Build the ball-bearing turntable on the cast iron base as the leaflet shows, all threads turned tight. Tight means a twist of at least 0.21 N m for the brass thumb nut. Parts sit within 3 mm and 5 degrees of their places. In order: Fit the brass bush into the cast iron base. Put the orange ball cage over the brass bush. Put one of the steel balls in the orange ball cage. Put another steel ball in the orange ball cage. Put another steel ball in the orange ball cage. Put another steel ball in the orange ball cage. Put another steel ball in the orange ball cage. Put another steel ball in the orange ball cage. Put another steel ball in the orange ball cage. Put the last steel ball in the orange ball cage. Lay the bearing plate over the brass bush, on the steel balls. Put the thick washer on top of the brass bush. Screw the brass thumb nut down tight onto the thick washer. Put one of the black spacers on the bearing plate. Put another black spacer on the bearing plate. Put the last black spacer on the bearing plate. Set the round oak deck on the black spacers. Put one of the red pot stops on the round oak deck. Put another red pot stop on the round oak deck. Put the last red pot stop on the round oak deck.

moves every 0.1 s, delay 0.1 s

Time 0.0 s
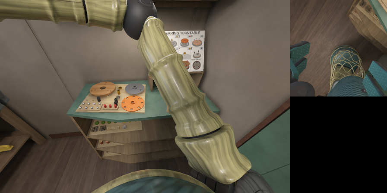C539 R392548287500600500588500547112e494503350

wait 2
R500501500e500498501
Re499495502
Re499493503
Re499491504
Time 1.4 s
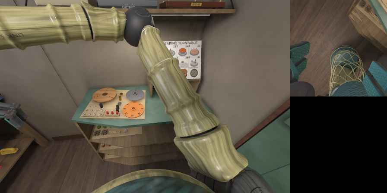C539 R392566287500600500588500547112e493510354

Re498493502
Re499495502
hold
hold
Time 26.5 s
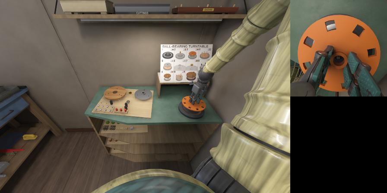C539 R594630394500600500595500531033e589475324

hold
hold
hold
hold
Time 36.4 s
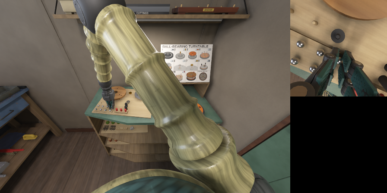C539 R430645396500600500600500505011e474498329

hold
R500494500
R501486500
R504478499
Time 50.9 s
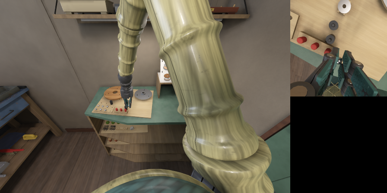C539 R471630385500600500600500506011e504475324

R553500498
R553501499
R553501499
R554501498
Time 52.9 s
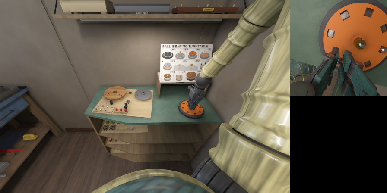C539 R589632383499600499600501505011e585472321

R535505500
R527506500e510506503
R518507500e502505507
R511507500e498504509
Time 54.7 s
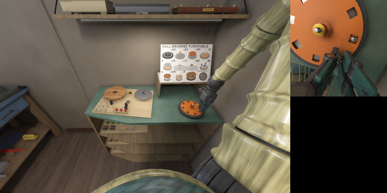C539 R607637383500600500600500505011e593476323

R499513500
R499507500501500500510
R499502499
hold
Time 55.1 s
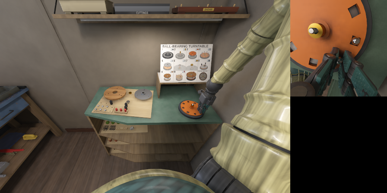C539 R607642383500600500600500505017e594479326

hold
hold
R500500500
hold
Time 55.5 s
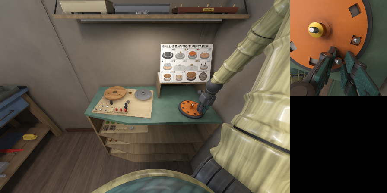C539 R607642383500600500600500505021e594479326

hold
R500492499
R499484499
R495477500
R490474501
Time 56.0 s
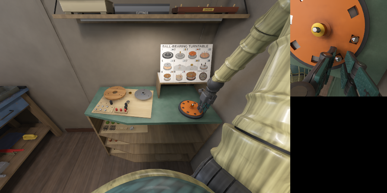C539 R607637382500600500600500505021e593477324

R482475501
R473480502
R462486503
R454491504
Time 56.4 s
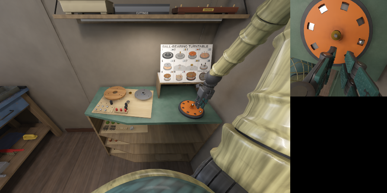C539 R597628383500600500600500505021e586471318

R449496505
R448499504
R447500504
R446500504
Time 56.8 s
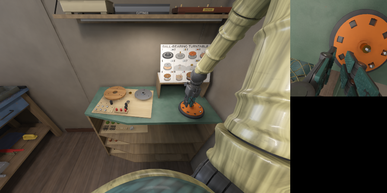C539 R575626385501600500600499505021e572467320

R446499504
R447500504500500501503
R447500505
R447500505
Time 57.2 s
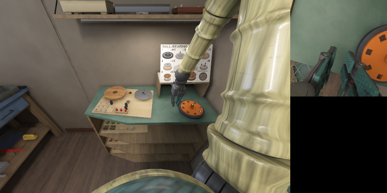C539 R552627387501600500600499505024e556467323

R447500505
R447500505
R447500505
R446500505
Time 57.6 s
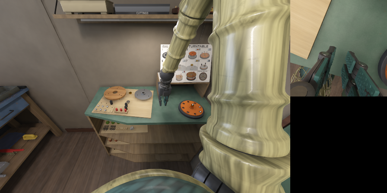C539 R529627389501600500600499505024e540467325

R446500504
R447500505
R447499505
R447499505
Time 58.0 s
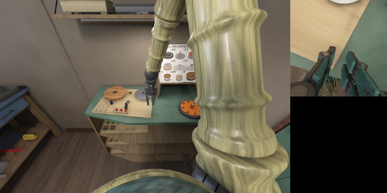C539 R506627390501600500600499505024e524470325

R447500505
R447500505
R446500505
R447500505
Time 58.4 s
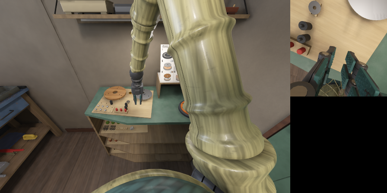C539 R483627392501600500600499505024e509473324

R447500505500500501500
R447500505
R448500504
R447500505
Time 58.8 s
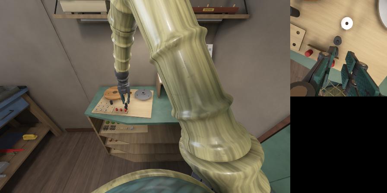C539 R459628394501600500600499505024e495478323

R447501505
R449501505
R453502504
R458503503e486515506
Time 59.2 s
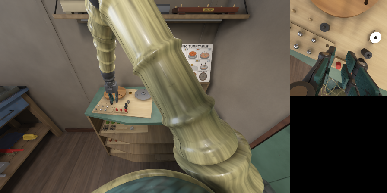C539 R437628396501600500600499505024e482486322

R466505502e495513512
R475506503e496511510
R484508502
R489508501
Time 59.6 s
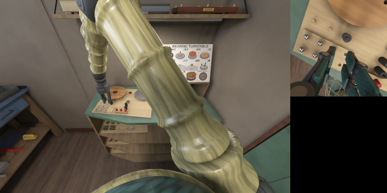C539 R423630397500600500600500505024e477492325

R495506500
hold
hold
hold
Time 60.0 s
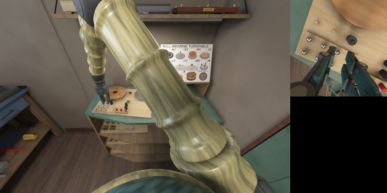C539 R421633397500600500600500505024e475494326

R498507500
R497515500
R498522500
R499524500
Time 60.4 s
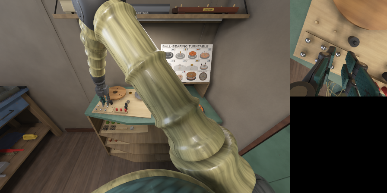C539 R420637397500600500600500505024e474496327

R500520500
R500514499
R500507499
hold
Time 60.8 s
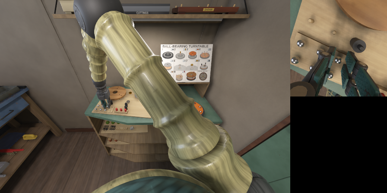C539 R420645397500600500600500506024e472501330

hold
R500500500500500500476
hold
hold
hold
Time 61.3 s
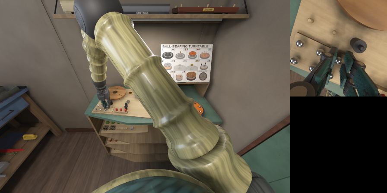C539 R420645397500600500600500506012e471501330

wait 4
R501500500
hold
hold
R501493500
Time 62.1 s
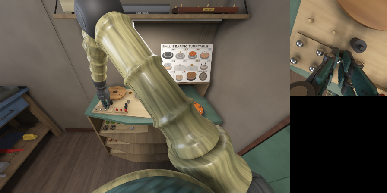C539 R420645397500600500600500506011e472501330

R501485500
R504477500
R510474500
R520476500
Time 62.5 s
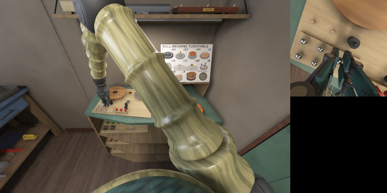C539 R422638397500600500600500506011e473498328

R530480501
R541487502
R550492502
R554497502
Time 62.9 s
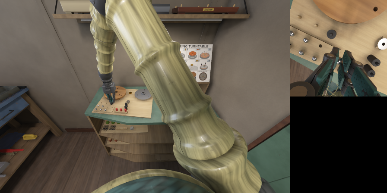C539 R437630398500600500600500506011e483489327

R555499503
R556501503
R555501502
R556500502
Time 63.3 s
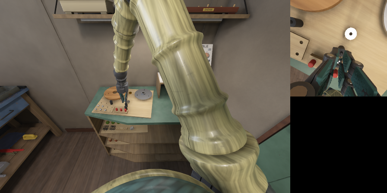C539 R461630399499600500600501505011e497482330

R556500502
R555501503
R555501503
R555501502
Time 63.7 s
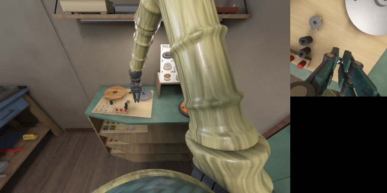C539 R485631401499600500600501506011e512478333

R556500502
R555500502
R556501502
R555501503
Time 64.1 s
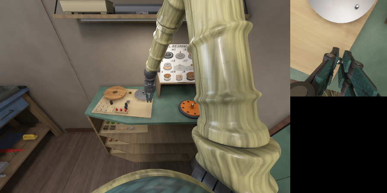C539 R510631402499600500600501505011e529475335

R555501503
R555500503
R556500502
R555500502
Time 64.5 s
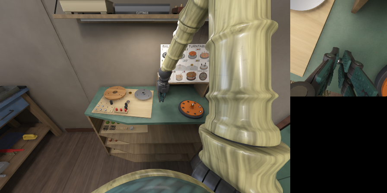C539 R534631403499600500600501505011e545475336

R555500503
R555501503
R555501503
R555500503
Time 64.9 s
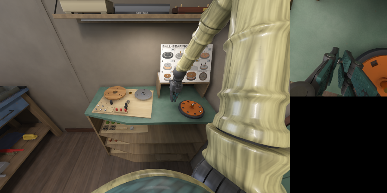C539 R558632405499600500600501505011e562476336

R556500502
R555500502
R554501503e535507495
R551502503
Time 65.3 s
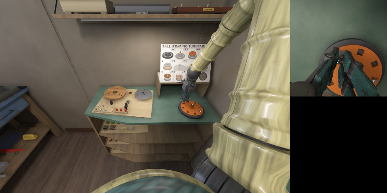C539 R583632406499600500600501505011e578478334

R546503502
R537504501
R528506501
R518508501
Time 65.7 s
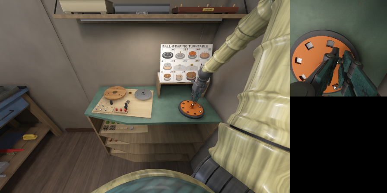C539 R602634407499600500600501505011e591482332

R511508501
R505505500
hold
hold
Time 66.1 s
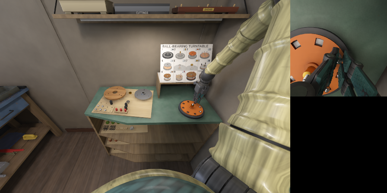C539 R606637407500600500600500505011e595485334

hold
hold
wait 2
R498499500
hold
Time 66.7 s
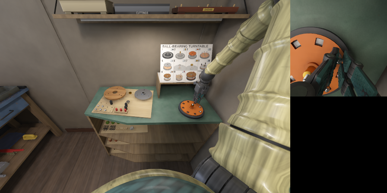C539 R606637407500600500600500505011e595485334

hold
hold
R499506499
R499512499
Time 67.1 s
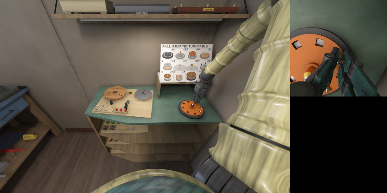C539 R606637407500600500600500505011e594485334

R500512499
R500508499500500500510
hold
hold
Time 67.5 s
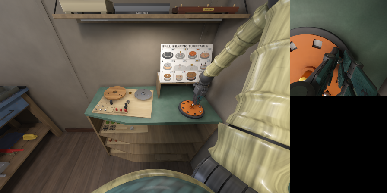C539 R606641407500600500600500505013e595487336

hold
hold
hold
hold
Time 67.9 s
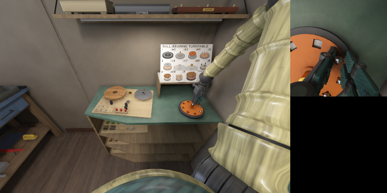C539 R606641407500600500600500505021e595487337

R499492500
R499484501
R495480500
R489480499
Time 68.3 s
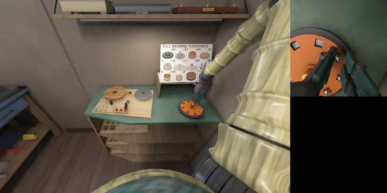C539 R605637407500600500600500505021e594486335

R479483499
R469487499
R459491498500501500500
R451494497
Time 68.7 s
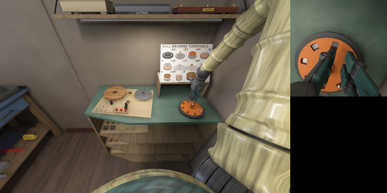C539 R595631407500600500600500505021e588480332

R446496498e468492504
R444499497500501500500e468493504
R445500497
R445499498
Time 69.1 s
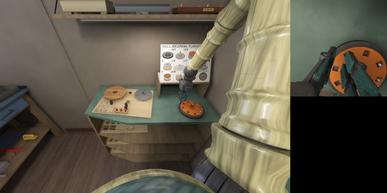C539 R572630406501600500600499504021e573476334

R445499498
R445500497500501501503
R445500497
R445499498
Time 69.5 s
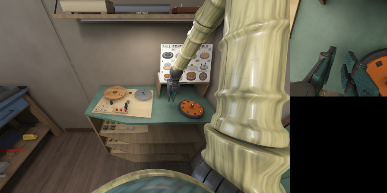C539 R548630404501600500600499503024e557475335

R445499498
R445499498500501501500
R445499498
R446500498
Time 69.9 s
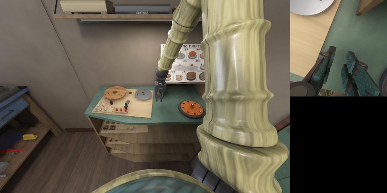C539 R523630403500600500600500502024e540474335

R445500498500501500500
R445500498
R445499498
R446499498500501501500
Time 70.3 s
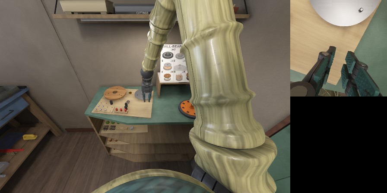C539 R499630402501600500600499501024e523476334

R446500498
R445500498
R445499498
R445499498500501501500
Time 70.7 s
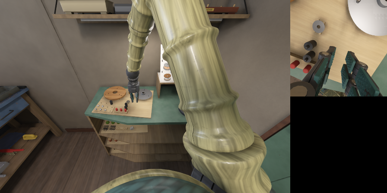C539 R475631401501600500600499500024e507479332

R445500498
R445500498
R445500498
R445500497500501501500
